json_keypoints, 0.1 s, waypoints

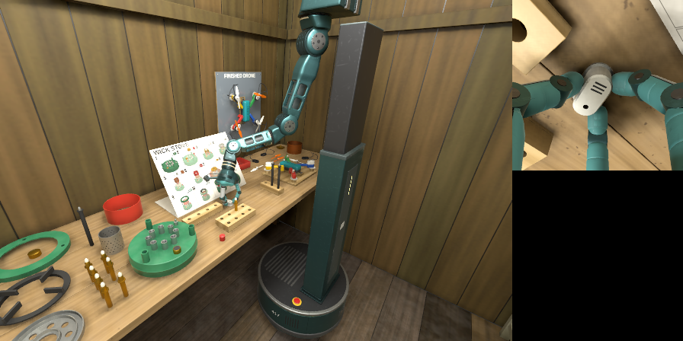R 245 346 797, 0 1 -100, 35 -94 -1, 26, tips 0 -22 153, 18 10 152, -19 11 152. Base. Camera -443 964 1352, 59 -70 -40, -76 -65 1
{"arm": {"points": [245.4, 345.3, 917.4, 237.1, 367.6, 797.6, 253.1, 324.2, 797.3], "thumb": [0.0, -22.0, 152.6], "index": [18.0, 10.4, 152.1], "middle": [-18.5, 10.7, 152.4]}, "base": [0.0, 0.0, 0.000]}

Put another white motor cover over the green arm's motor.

{"arm": {"points": [248.0, 344.0, 949.1, 242.3, 359.4, 829.2, 253.1, 329.8, 829.0], "thumb": [0.0, -12.4, 148.9], "index": [8.3, 4.1, 147.7], "middle": [-8.2, 5.0, 147.7]}, "base": [-0.1, 0.0, 0.001]}
